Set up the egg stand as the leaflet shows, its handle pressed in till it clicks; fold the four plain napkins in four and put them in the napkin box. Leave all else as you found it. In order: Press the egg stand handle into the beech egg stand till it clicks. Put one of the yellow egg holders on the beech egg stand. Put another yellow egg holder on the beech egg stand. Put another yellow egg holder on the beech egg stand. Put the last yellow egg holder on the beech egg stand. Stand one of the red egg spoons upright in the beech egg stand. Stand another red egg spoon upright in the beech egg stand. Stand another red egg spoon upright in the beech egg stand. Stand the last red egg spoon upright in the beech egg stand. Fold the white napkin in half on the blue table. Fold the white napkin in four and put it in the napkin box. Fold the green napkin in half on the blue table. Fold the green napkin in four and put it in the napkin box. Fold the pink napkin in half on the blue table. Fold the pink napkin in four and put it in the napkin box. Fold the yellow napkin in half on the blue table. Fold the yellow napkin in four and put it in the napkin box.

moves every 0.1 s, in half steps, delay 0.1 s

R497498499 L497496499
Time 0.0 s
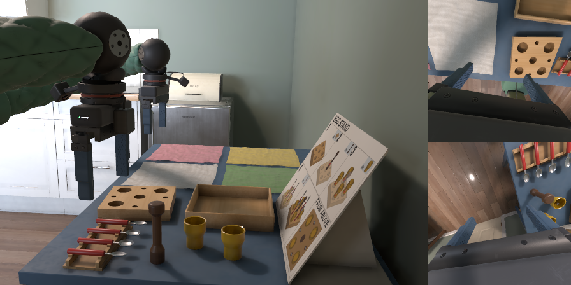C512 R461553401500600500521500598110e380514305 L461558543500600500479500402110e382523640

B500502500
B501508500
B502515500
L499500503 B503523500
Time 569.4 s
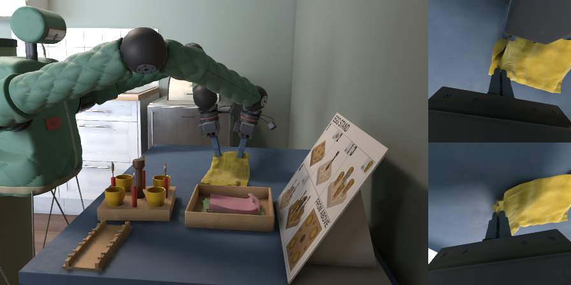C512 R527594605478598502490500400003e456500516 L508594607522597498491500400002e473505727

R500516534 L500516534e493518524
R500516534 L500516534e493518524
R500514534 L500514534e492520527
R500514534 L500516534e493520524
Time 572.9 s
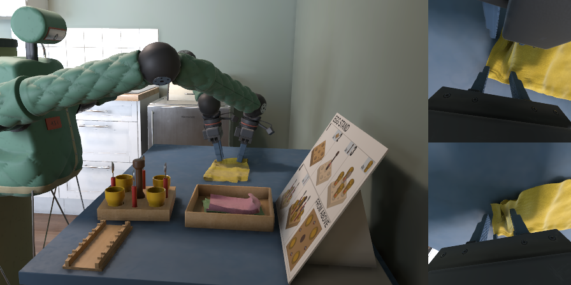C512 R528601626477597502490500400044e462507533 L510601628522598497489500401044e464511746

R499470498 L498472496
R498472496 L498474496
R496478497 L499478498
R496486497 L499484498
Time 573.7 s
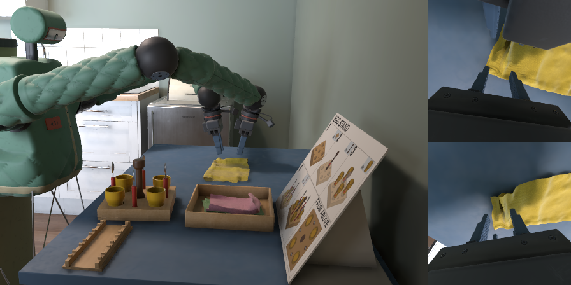C512 R528595626477597502490500400044e461504532 L510595628522598497489500401044e463510746

R496494493 L496494493
R496492484499500498500e502504504 L495490487500500496500
R498486471 L492486477501498493500
R497482461 L490484469501498493500
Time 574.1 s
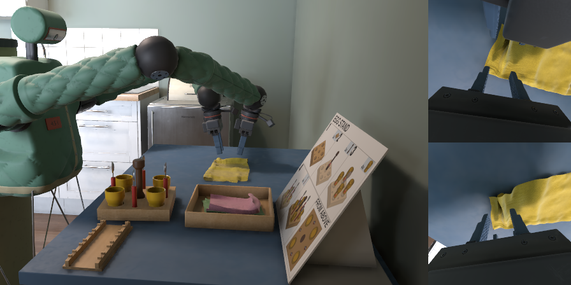C512 R528594624478597502490500400044e460502530 L510594626523597497489500401044e464508744

R495482450501500497500 L490484460500500491500e520488466
R494486444500500496500 L491488455499500489500e522486461
R493490442 L492492456500500491500
R492496440498502496500 L492496456500500491500
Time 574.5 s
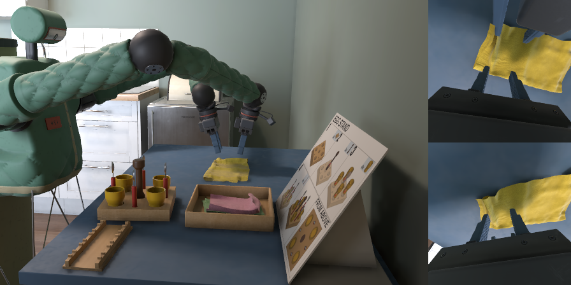C512 R528591613480598502490500400044e457499520 L508592618530595497490500400044e467505737

R491496439 L495496457500500491500
R492496440501500497500 L496496459500502491500
R491498439500500496500 L496498459500502491500
R490498437 L497498456500502491500e523496455
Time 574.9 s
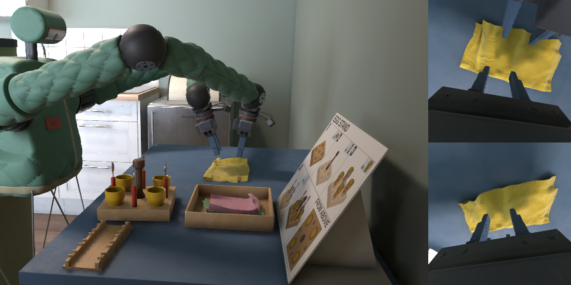C512 R526591600482598502489500401044e453497509 L507592609536593497489501401044e472503729

R490496440500502496500 L498496458500502491500e521494454
R490498440e486502462 L499496457500502491500
R490498440498502496500 L500498459499500494500
R490498440498502496500 L502498458499502494500
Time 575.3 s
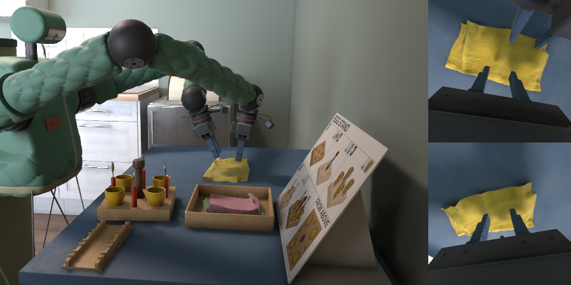C512 R525592587485599502488500401044e448494500 L507592600541591496488501401044e475501720

R490498440500502496500 L500500459501502493500
R488500440500500496500 L499500457
R489498442500502496500 L500500454e520504450
R487500443498502496500 L501500456499500498500e519504451
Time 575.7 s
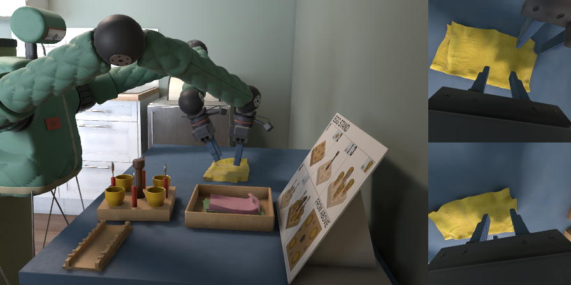C512 R523592575488599501487500401044e443493490 L508592591544590496488502401044e479501710

R488504445497502495500 L501504456e520508453
R488512449497502495500 L501510456e520514450
R490520453495502496500 L502514458
R490522462495502498500 L503516464
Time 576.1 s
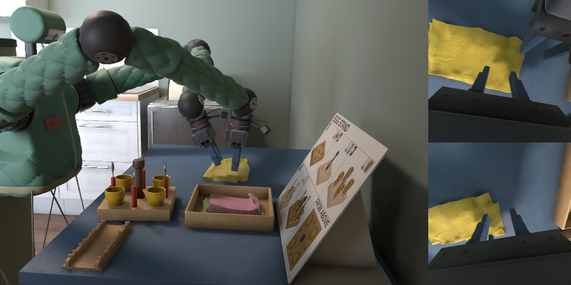C512 R521594563492600500485498401044e438493482 L509594581545589496488502401044e482501701

R492516473496502497500 L503514476
R493510483e505508502 L501508486
R496504493e510510506 L499500494
hold
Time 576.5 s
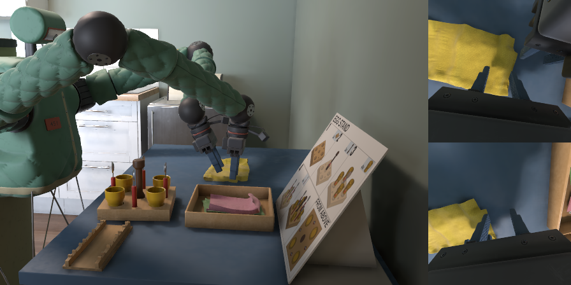C512 R520598558493600498484497401044e437492481 L510597576545589496488502401044e484503697

hold
hold
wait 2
R496496502 L496496502
L497496504
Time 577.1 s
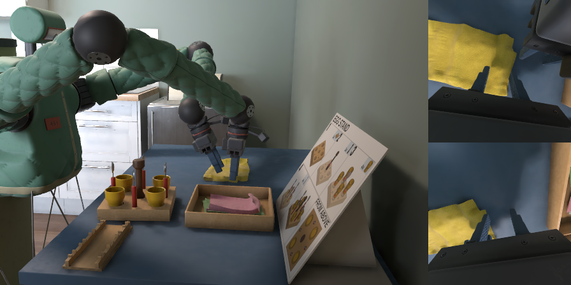C512 R519598558493600498484497401044e437492481 L510597576545589496488502401044e484503697

hold
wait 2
R498500501 L500500500
R499502503 L498502501
R500504504497500499500 L498504501
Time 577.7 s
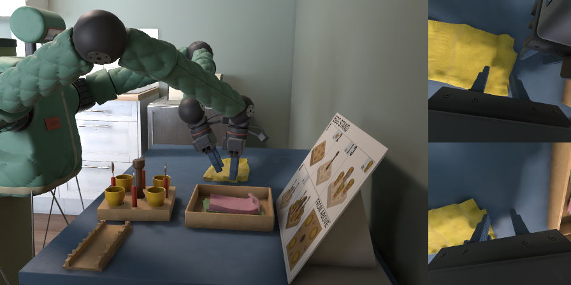C512 R519598558493600498484497401044e437493481 L510597577545589496488502401044e484503697

R500508504 L499508503
R500512504 L500512504499502498500
R502514504 L500512504
R502512504 L500512504
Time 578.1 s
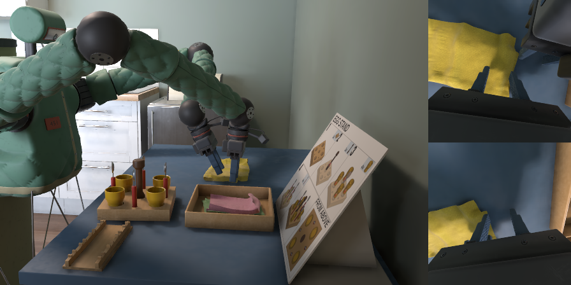C512 R520601559493600497484496401044e439494483 L510600577546589495487501401044e484505698

R500510504500498500500 L499510503
R499506503 L498506501
R498502501500500500500 L498502501
hold
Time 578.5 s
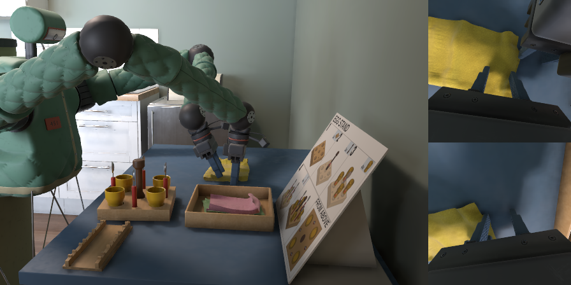C512 R521603560493600496485495401044e440495483 L510602578546589495487501401044e485506698

R498498501
hold
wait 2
R497500499
R497502499
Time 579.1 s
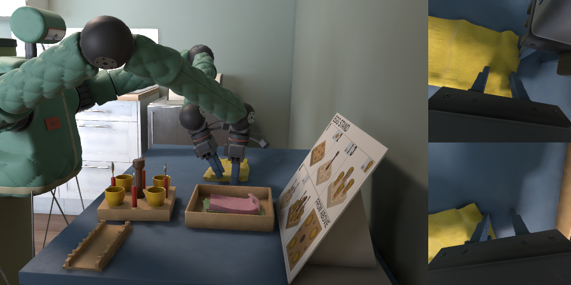C512 R521604560493600497485495401044e440495483 L510602578546589495487501401044e485506698

R497504499
R497504499
R497506499
hold
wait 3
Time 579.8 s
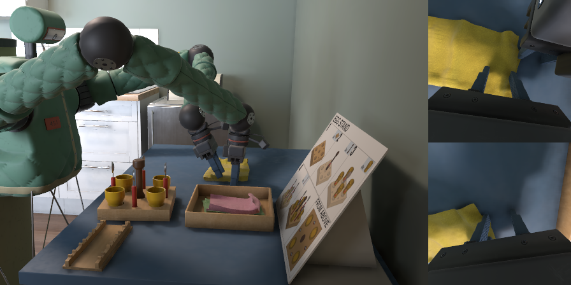C512 R520604560493600497485496401044e440496483 L510602578546589495487501401044e485507698

L497498499
L497500499
R497504499
L498500501
L498500501
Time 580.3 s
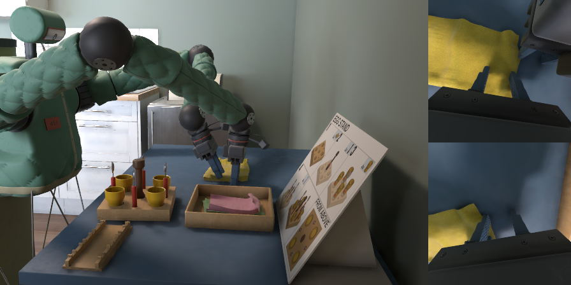C512 R520604560493600497485496401044e440496483 L510603578546589495487501401044e485507698

L496500500
L493500499
L489500501
L489500501
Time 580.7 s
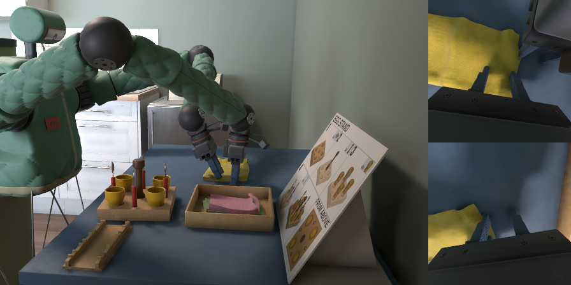C512 R520604560493600497485496401044e440496483 L509603578546589495487501401044e485507698

L489500501
L491500500
hold
hold
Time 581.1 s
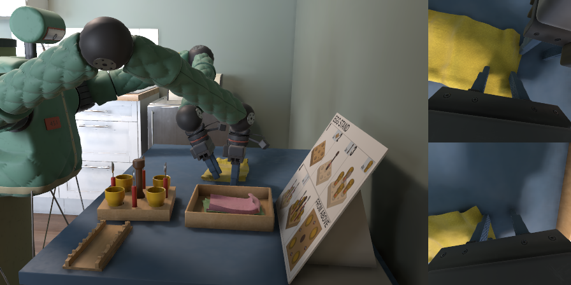C512 R520604560493600497485496401044e440496483 L508603578546589495487501401044e485507698

hold
L494498501
L491498500
L491498500
L491498500
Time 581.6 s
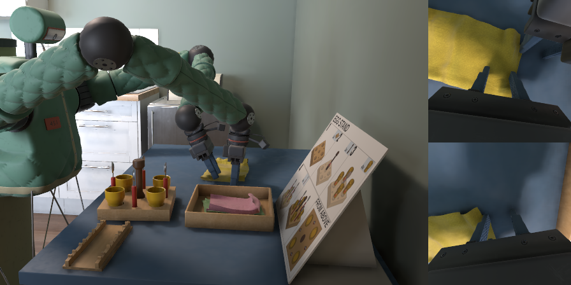C512 R520604560493600497485496401044e440496483 L507603578546589495487501401044e485507698

L489498501
L489498501
L489498501
L491498500
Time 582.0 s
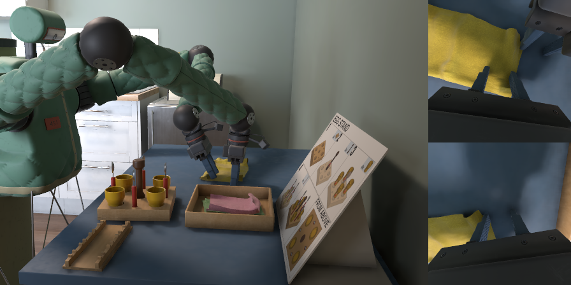C512 R520604560493600497485496401044e440496483 L505603579546589495487501401044e485507698

L492496502
L492498502
L493498499
L495498498
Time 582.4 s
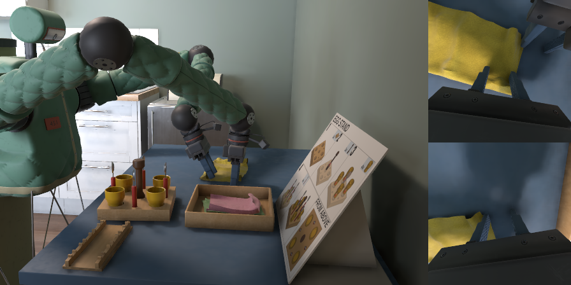C512 R520604560493600497485496401044e440496483 L504603579546589495487501401044e485507698

hold
hold
L496496500
hold
L494496501
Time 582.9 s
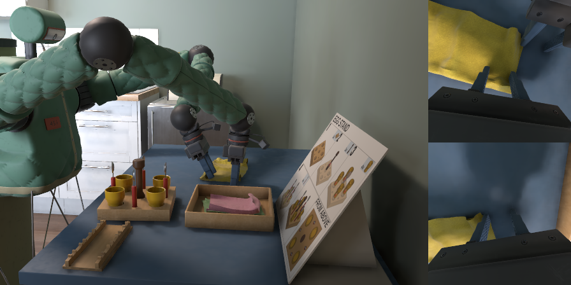C512 R520604560493600497485496401044e440496483 L503603579546589495487501401044e485507698

hold
L494496501
L493498499
L493498499
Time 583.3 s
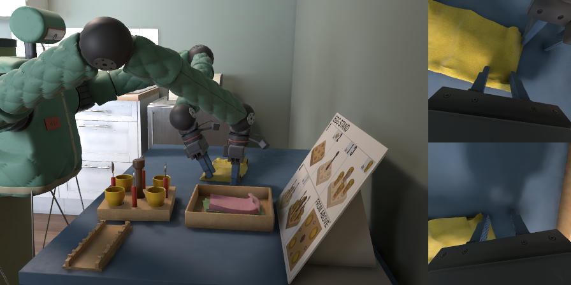C512 R520604560493600497485496401044e440496483 L502603579546589495487501401044e485507698

hold
hold
hold
R497496499
hold
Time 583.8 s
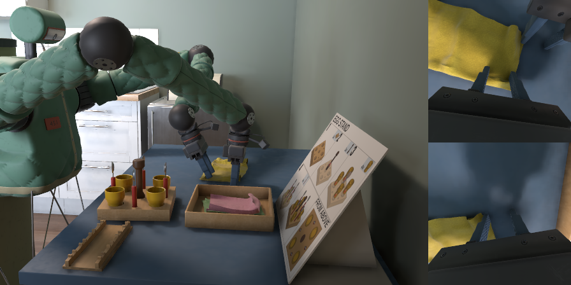C512 R520604560493600497485496401044e440496483 L502603579546589495487501401044e485507698

R499488498
R496476497 L496496500
R496470502
R496472509501502502500
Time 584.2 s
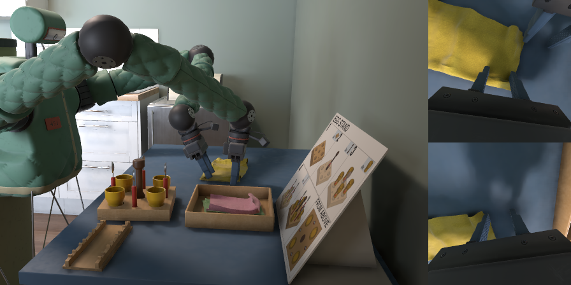C512 R520601560493600497485496401044e439494483 L501603579546589495487501401044e485507698

R497482520502502504500
R498490529503504505500
R496496534503504505500
R494496535503504505500
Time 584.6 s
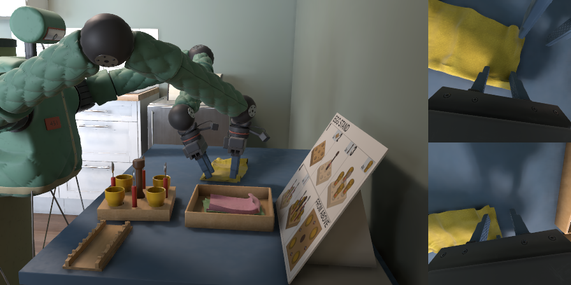C512 R520598565490599499483497402044e441494485 L502603579546589495487501401044e485507698

R494496535505504504500
R496498534504504503500
R495504528504502503500
R494512522502502504500
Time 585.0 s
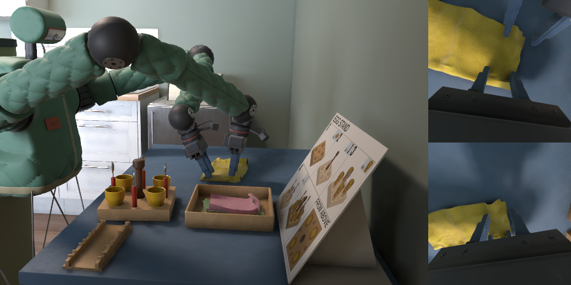C512 R519599573486599502480499402044e443496489 L501603579546589495487501401044e485507698

R495520512
R497520506
R497514504e513516511
R496508502
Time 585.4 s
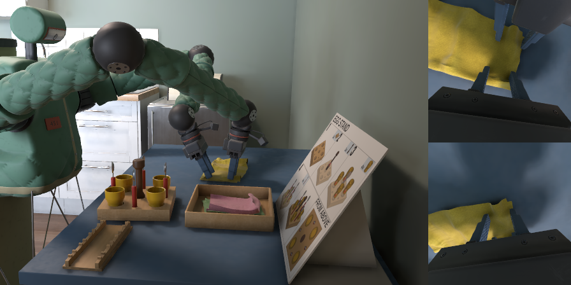C512 R519603574486599502480499402044e445498490 L502603579546589495487501401044e485507698

hold
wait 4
R499498498
hold
hold
